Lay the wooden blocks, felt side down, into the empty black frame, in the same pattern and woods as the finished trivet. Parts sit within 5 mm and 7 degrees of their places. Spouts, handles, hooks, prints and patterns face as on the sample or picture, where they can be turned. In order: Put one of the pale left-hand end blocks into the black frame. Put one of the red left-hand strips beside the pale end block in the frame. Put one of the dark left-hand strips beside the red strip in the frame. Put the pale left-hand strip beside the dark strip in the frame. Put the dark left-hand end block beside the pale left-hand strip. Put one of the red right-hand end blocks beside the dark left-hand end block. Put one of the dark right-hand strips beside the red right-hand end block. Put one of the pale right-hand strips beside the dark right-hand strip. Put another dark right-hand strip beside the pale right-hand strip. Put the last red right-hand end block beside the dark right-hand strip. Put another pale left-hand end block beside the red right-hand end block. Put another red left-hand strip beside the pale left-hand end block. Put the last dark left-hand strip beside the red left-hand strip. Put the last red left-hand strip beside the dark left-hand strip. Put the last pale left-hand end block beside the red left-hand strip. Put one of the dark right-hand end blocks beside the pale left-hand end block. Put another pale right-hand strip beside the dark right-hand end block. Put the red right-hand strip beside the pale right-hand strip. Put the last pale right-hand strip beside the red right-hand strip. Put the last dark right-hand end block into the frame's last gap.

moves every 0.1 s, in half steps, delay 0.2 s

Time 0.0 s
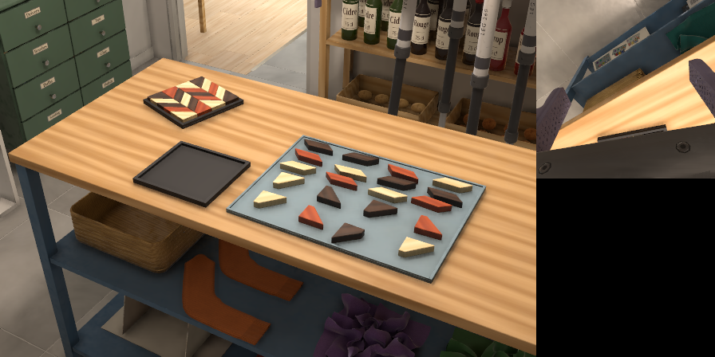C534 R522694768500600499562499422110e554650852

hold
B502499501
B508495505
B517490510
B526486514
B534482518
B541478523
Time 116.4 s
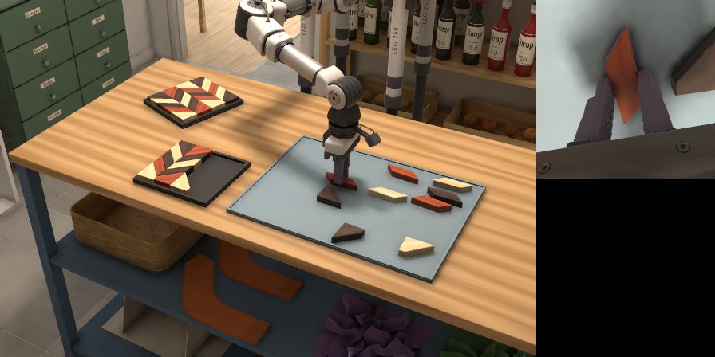C534 R539747607501600499453500412023e487674680

R493462501500502500500
R479454501500506500500
R450458502497514501500
R421468502496520503500
R396484503496528505500
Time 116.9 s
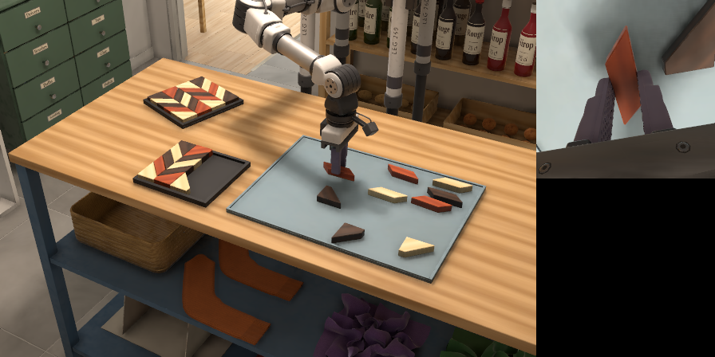C534 R536738607501600499451499413023e486670682

R383496503496532505500
R378500505494532504500
R376500504494532504500
R376500504495534506500
R376500504497534507500
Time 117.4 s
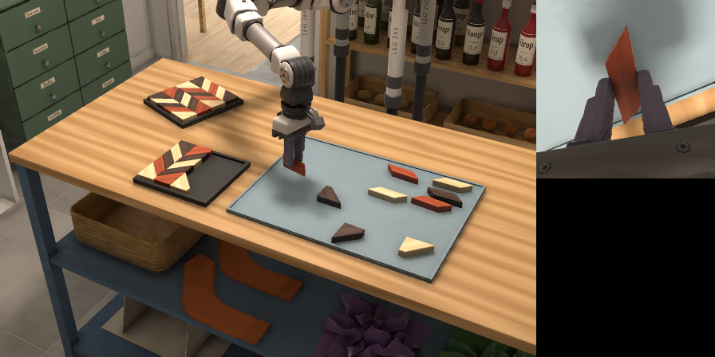C534 R507735609497600495430494429023e475667693

R378500505497532507500
R377502507495532506500
R375504506495534506500
R378510505497532507500
R391516505499528506500
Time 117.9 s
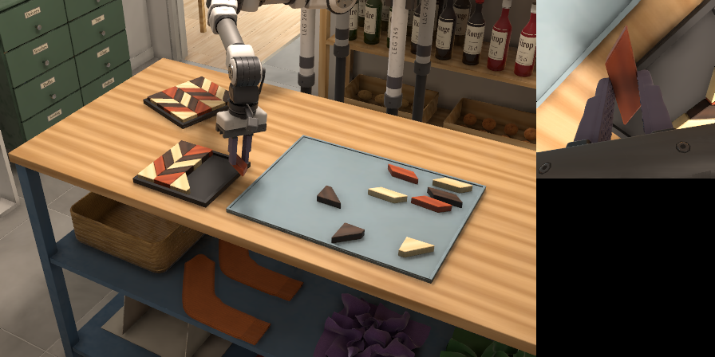C534 R474736611489599493412487455023e468666703

R409520505497524505500
R438516503498516504500
R468512502498508504500
R491508500
hold
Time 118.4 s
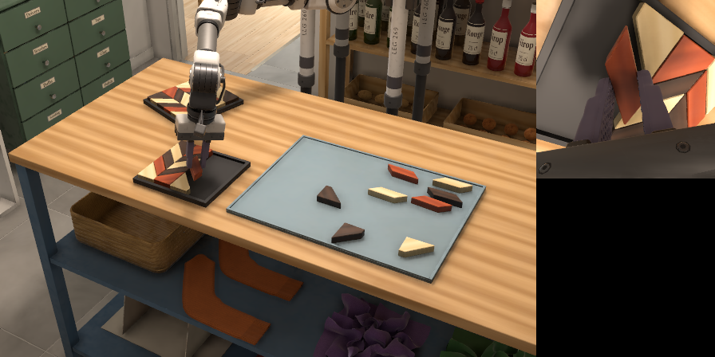C534 R450740613484599494405483475023e467669706

R500500500
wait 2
R501502498
R499506497502502501500
R499510497
R498512499500500500500
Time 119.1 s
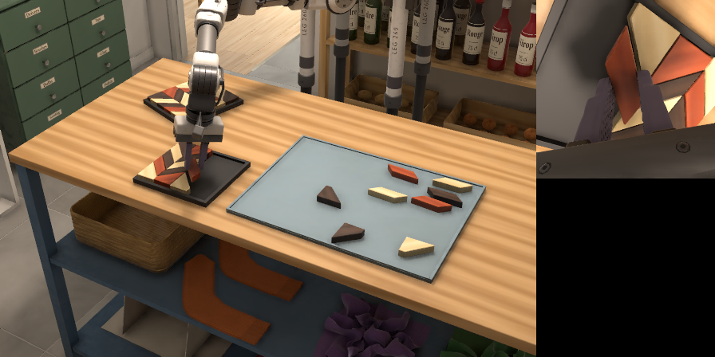C534 R449741613483598494405482475023e467670706

R498512499
R497510501
R498510499
R498510499
R498510499
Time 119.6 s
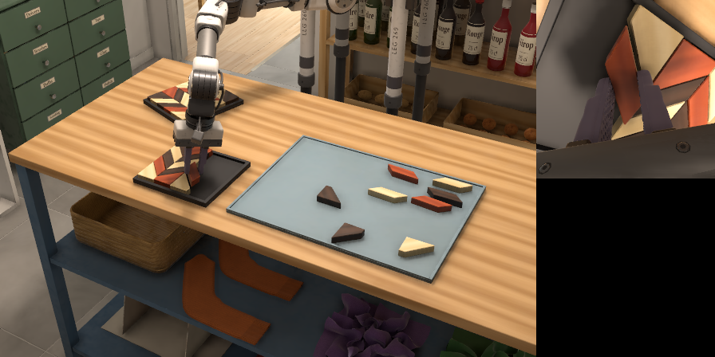C534 R449744612483598495405482476023e467672705

R498510499
R498510499
R498508499
R500504500
hold
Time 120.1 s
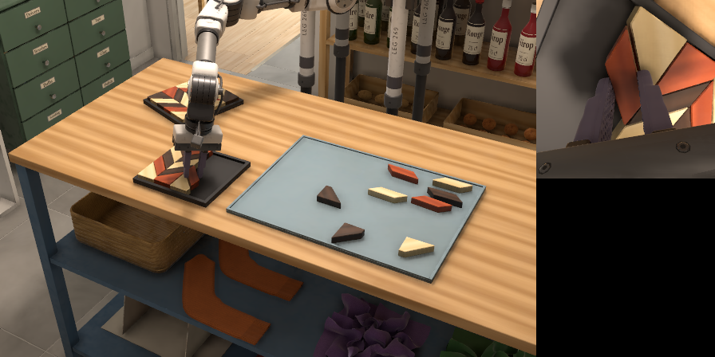C534 R448746612483598495405482476023e467673704

hold
R500502500501500498510
R500502500501500498508
R500502500500500500500
hold
hold
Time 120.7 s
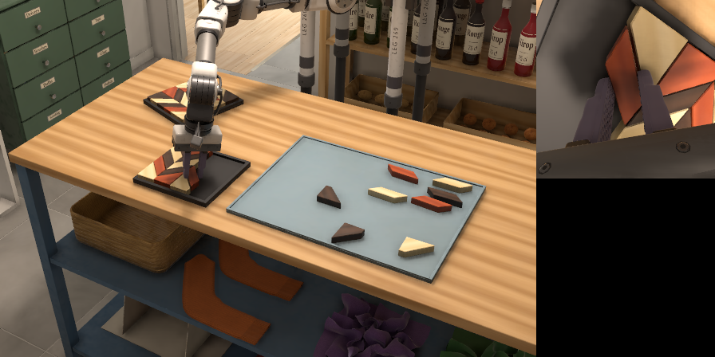C534 R448747612483598495405483476031e467674704

hold
R500494500
R500484500
R505472498
R512462497500498500500
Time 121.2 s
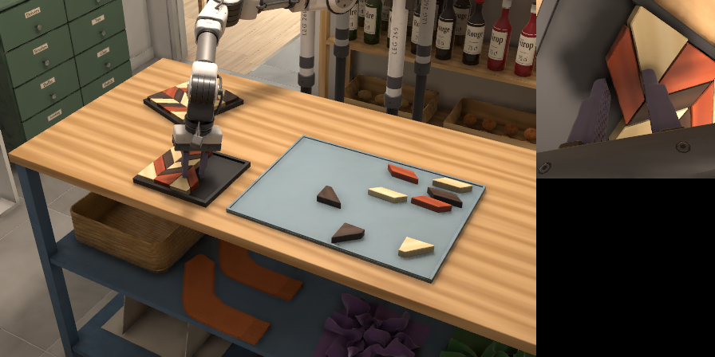C534 R448746612483598495405482476031e467673704

R536460495501494498500
R566466492501490498500
R597480487502486496500
R617492483502482496500
R627498481502480496500
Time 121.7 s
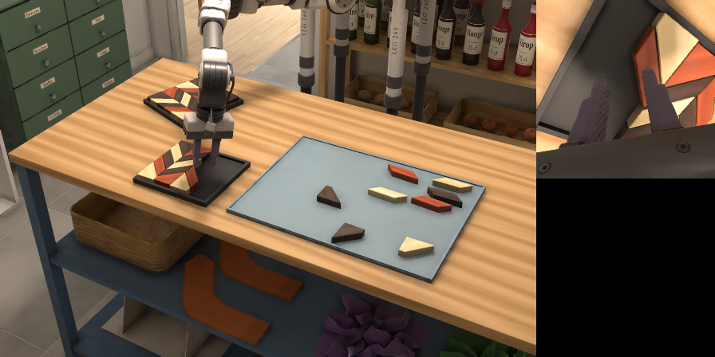C534 R459737611484599494406483470031e468668704

R631500481502480496500
R631500481503480495500
R631500481503480495500
R630502483503480495500
R630502483503480495500
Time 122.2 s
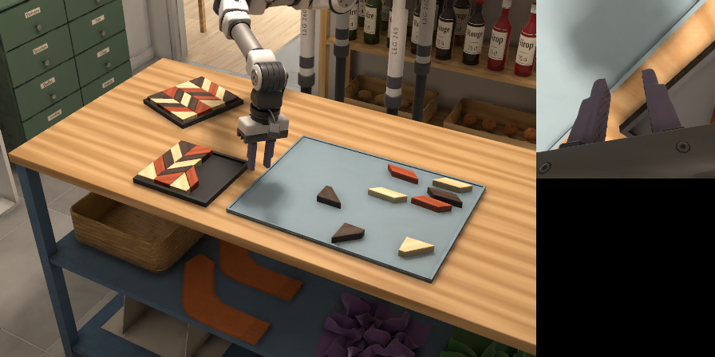C534 R493736605489599493412487453031e474666696

R629500482502480496500
R629500480502480496500
R631500481504480497500
R630500483504480497500
R629500482502480496500
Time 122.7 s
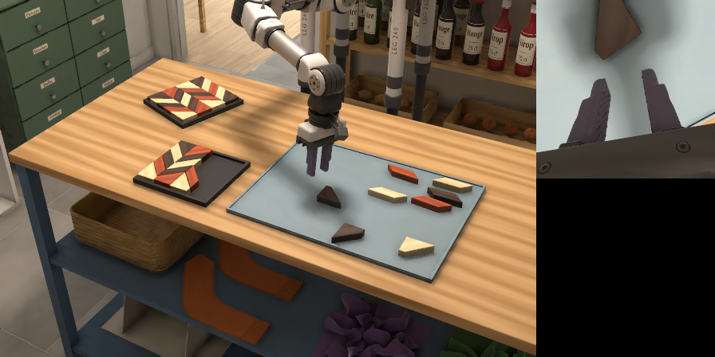C534 R528736599494600494422491438031e486667683

R629498482503480495500
R630500483504480495500
R630500483504480497500
R629502480502480496500
R629506480502480496500
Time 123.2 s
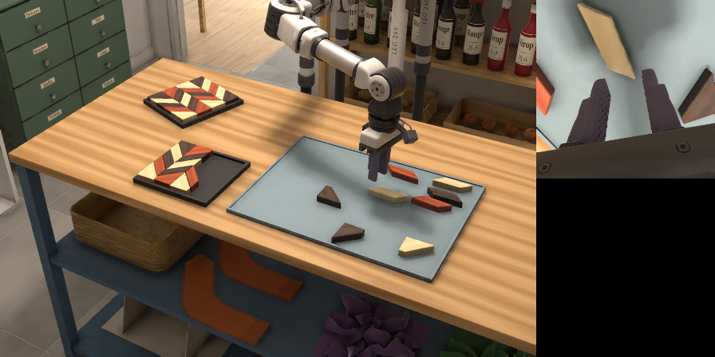C534 R563736594498600497435496424031e507670669

R621512483503482499500
R607518485503484499500
R579518489501488498500
R546514493501492498500
R520508496
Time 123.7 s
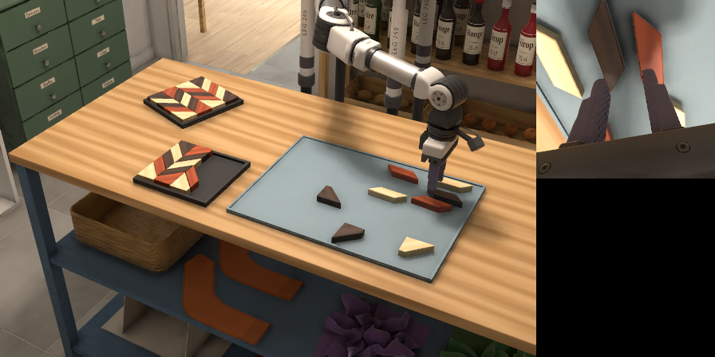C534 R594739589500600500449500414031e536675660

hold
hold
hold
R502512505500500500507
R506522512
R505526509
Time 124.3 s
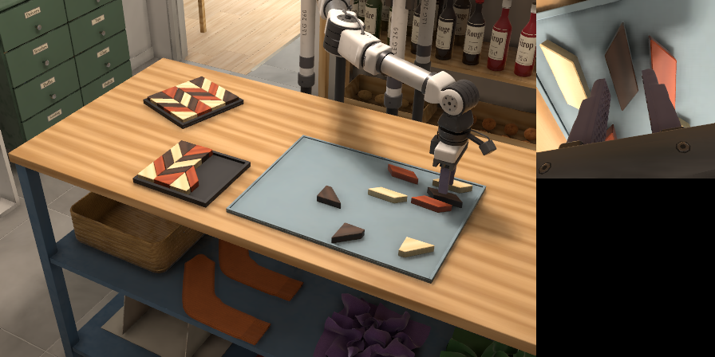C534 R598741588500600500450500413031e543677660

R501522503
R500516500
R500508500
R500504500
R500502500500500500475
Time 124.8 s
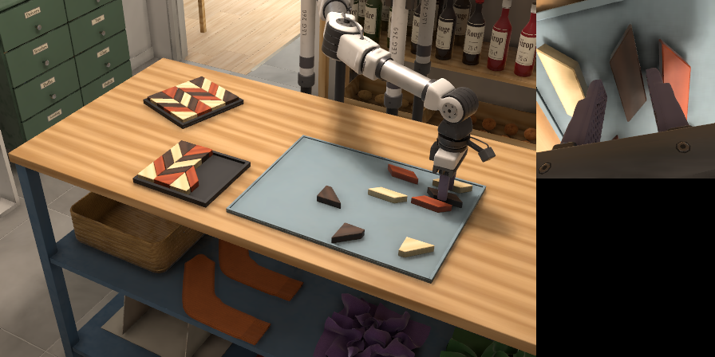C534 R599746590500600500450500413038e542679660

hold
hold
hold
hold
hold
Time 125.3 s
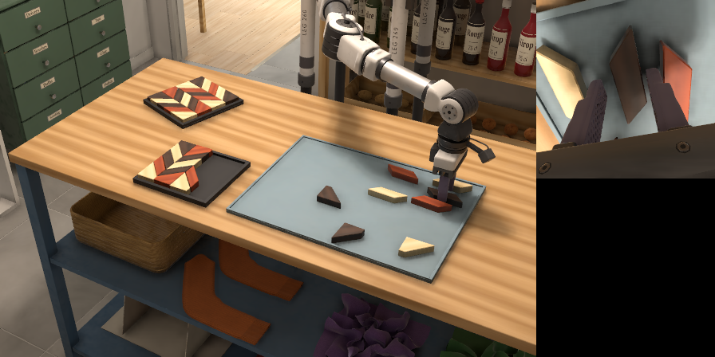C534 R599747590500600500450500413034e542679660

hold
hold
R500488500
R500474500
R493460501
R478454505498504499500
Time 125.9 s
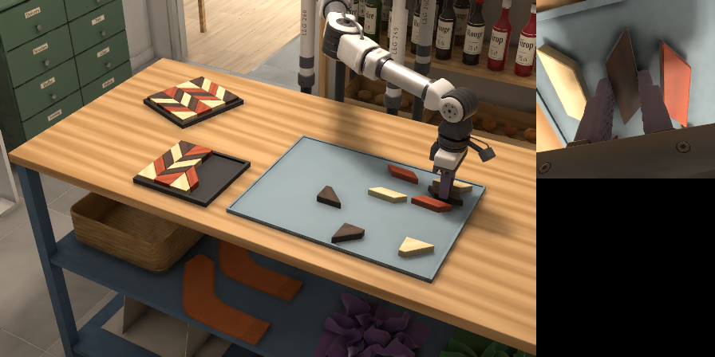C534 R599745590500600500450500413023e542679660

R448460511497508501500
R418470514497514501500
R394484517499518502500
R380494522499518502500
R375500524498518504500
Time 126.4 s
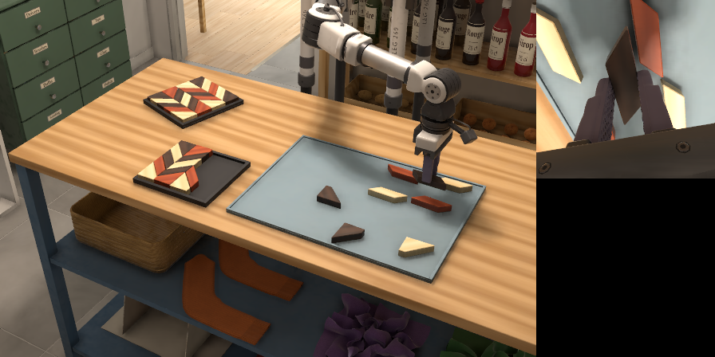C534 R586736592500600497444498417023e530672661

R373500523496520503500
R373500523496520503500
R375500524498520504500
R375500524497520505500
R373500523497520505500
